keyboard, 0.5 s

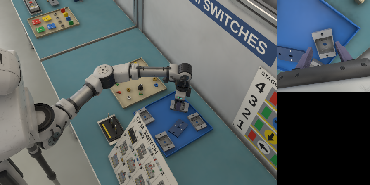R 201 1105 840, 0 100 0, 25 0 97, 64. Base. Camera 1153, 0 77 63, 100 0 0

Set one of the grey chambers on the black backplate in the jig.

> d4 f23 w1
